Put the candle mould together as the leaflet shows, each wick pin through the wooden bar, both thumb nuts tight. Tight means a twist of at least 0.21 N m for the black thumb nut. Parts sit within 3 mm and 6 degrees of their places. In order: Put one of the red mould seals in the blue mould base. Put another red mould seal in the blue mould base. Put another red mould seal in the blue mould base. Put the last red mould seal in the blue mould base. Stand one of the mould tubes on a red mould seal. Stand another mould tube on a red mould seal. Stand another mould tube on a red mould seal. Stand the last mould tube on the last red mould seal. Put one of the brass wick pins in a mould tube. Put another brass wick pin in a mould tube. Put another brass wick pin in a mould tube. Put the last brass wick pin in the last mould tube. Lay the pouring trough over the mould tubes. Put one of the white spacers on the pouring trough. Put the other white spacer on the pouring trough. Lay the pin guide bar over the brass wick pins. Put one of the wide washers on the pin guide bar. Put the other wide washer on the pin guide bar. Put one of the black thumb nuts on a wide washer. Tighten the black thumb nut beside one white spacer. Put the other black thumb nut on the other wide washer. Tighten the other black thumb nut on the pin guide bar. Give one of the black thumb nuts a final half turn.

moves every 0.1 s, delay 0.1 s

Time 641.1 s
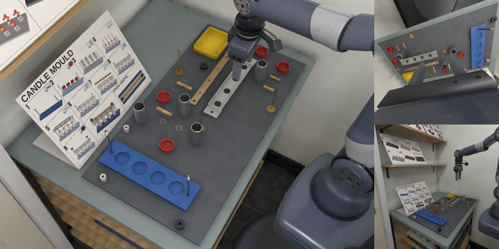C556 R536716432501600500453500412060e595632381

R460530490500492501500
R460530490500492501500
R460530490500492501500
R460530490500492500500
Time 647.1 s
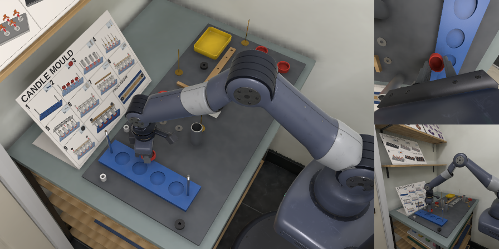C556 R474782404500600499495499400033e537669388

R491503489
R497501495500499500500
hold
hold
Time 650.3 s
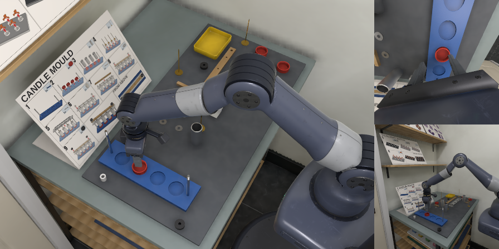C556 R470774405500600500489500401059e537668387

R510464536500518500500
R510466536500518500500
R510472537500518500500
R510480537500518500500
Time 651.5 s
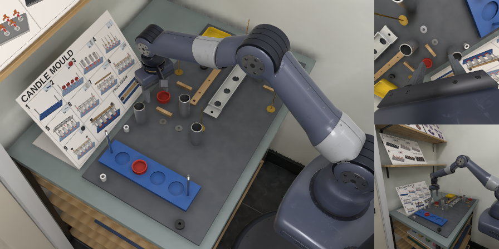C556 R481764452500600499421499439059e545672410

R509535532501516501500
R508531528500514500500
R506523520500510500500
R504514512501506500500
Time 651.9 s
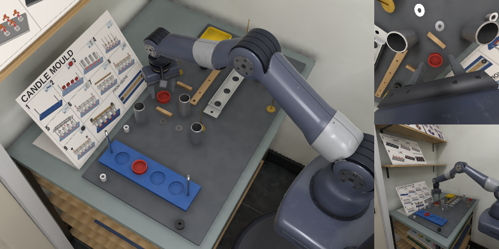C556 R484780466500600499409500459059e543684420

R502506505
R501501502
R501499500500500501500
hold
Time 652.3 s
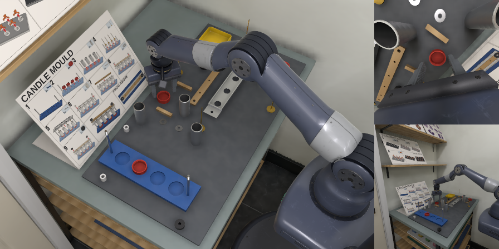C556 R485784469500600500407500464059e543687422

R501499500
R501501500
R500507500
R499513499
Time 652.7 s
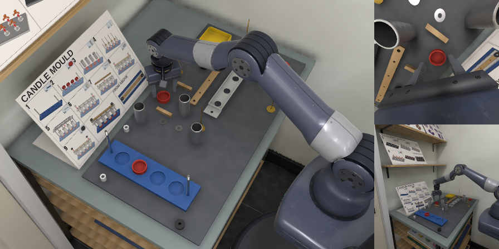C556 R485784469499600500407499464059e543687422

R499515499
R500513499
R501507500
hold
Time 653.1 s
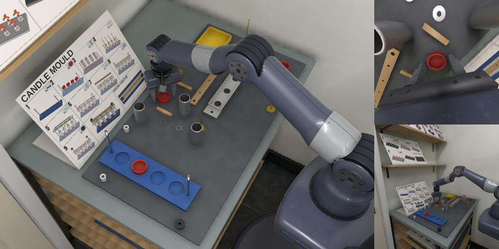C556 R484790469499600500407499465059e542691423

hold
R501499499500500500471
hold
hold
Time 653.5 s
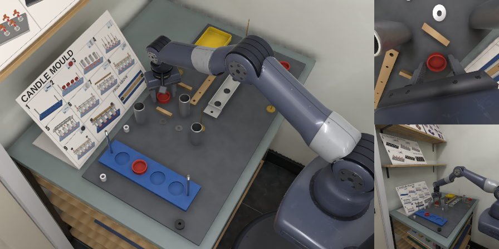C556 R484791469499600500407499464054e542691423

hold
hold
hold
hold
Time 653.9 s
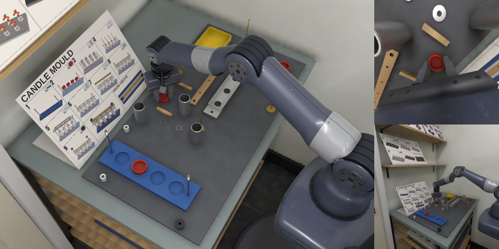C556 R484791469499600500407499464035e542691423

R501499500500500500492
hold
hold
R501499500500500500505
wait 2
R501495500
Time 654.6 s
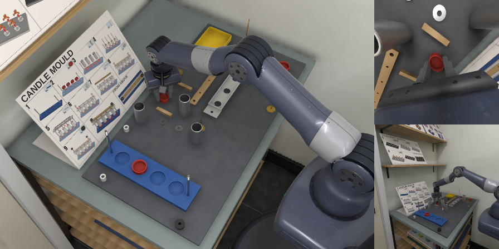C556 R484791469499600500407499464033e542692423

R501490499
R501483495
R500479488500498500500
R500482474500496500500
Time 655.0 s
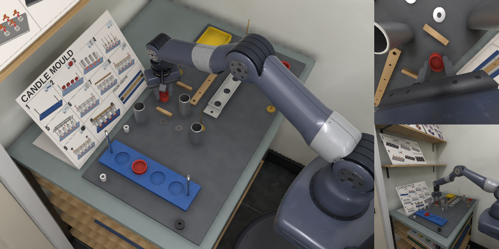C556 R484787469499600500407499464033e542689422

R500489460500494500500
R499493452500493500500
R499494449500492500500
R500496449499492500500
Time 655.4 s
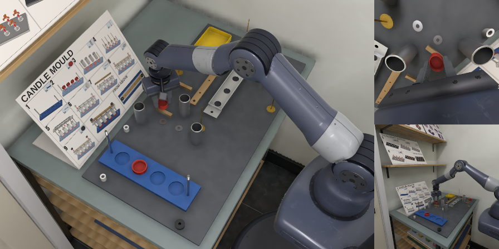C556 R484781453499600500410499457033e543677413

R500497449499492500500
R500498450500493500500
R500499449500493500500
R500500449499492500500
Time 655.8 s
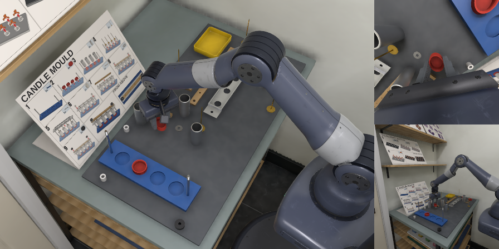C556 R484780432499600500415500447033e542669402

R500501450499492500500
R500503450500492500500
R500504450500493500500
R500503454499494500500
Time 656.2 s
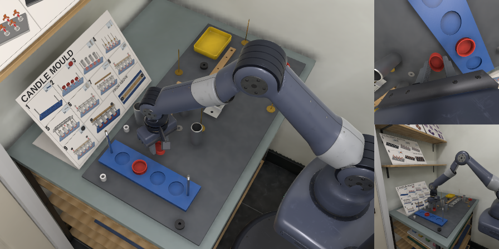C556 R483781410499600500422500437033e541665391

R500502460499494500500
R501502471500495500500
R501501481500497500500
R501500492
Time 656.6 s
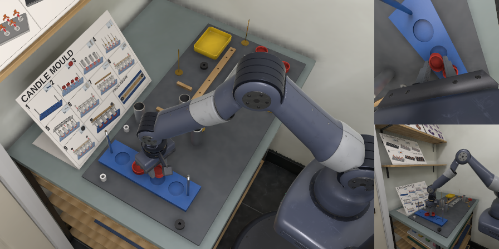C556 R483783393500600500428500431033e540663382

hold
hold
R501505500
R501510499
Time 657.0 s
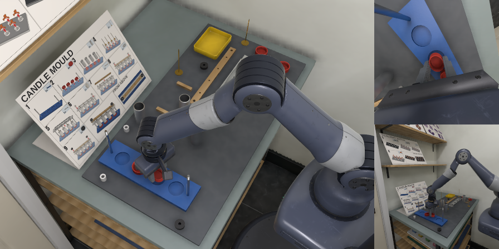C556 R483783390500600500428500430033e540663381

R501510499
R501507500
R502507500
R502506500
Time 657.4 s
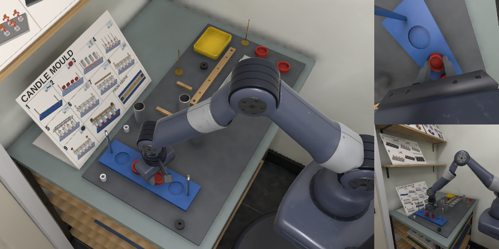C556 R483788390500600500428500430033e538666381

hold
hold
R501499500500500500500
hold
hold
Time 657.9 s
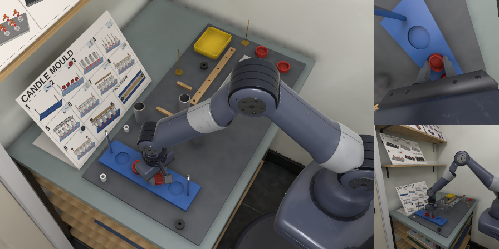C556 R483788390500600500428500430033e537666381

hold
R501500500500500500522
hold
hold
R501499500
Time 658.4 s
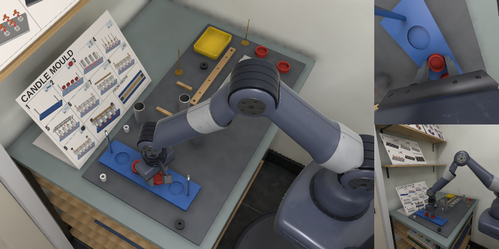C556 R483788390500600500428500430047e537666381

hold
hold
hold
hold
R502497501
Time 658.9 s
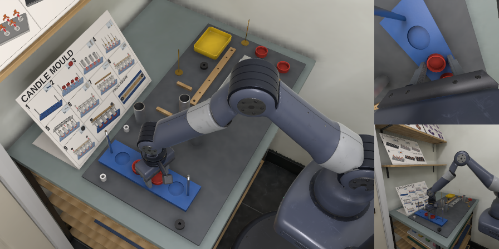C556 R483788390500600500428500430055e537666381

R502492501
R502482500
R502474501
R507468506500501500500
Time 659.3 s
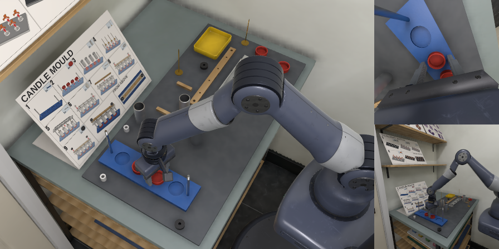C556 R483783390500600500429500430055e539664380

R513468513499503500505
R524473523499507499500
R533481532499509499500
R537485536499510499500
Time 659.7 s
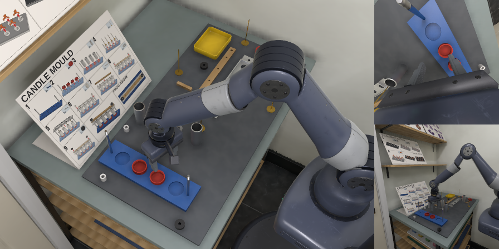C556 R490771397500600499424500435060e548656383

R537485536498510499500
R537485536498510498500
R537485536499510498500
R537485536499510499500
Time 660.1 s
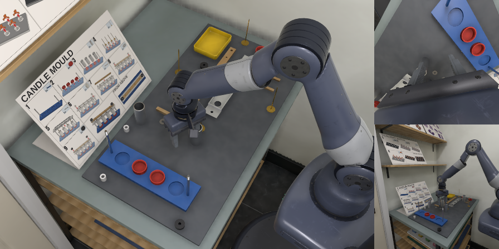C556 R506765413502600496415499447060e558649390

R537485536499510499500
R537485536498510499500
R537485536498510499500
R537485536499510499500
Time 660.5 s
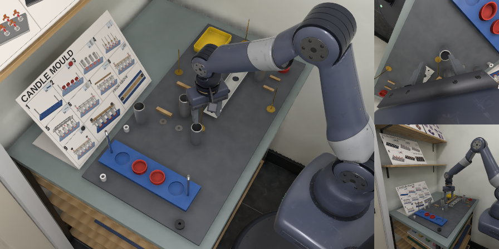C556 R521759428501600493408499461060e569644396

R536485535499510499500
R536486535499510498500
R535486536499510499500
R536487536498510499500
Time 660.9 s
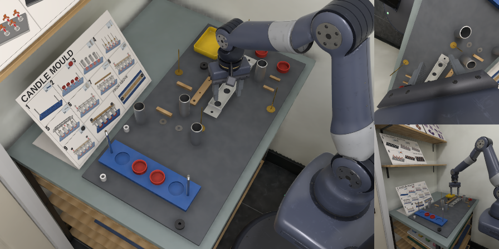C556 R536753444502600491403499475060e578642401

R537489536498511499500
R537494536498512499500
R536498536498513499500
R536504536498513500500
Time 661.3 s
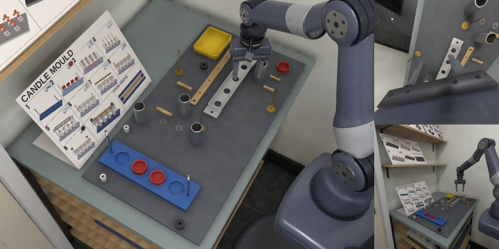C556 R552749460500599487400499492060e585642407

R535509536498514500500
R534514535498516500500
R533519535498517500500
R532523534497516500500
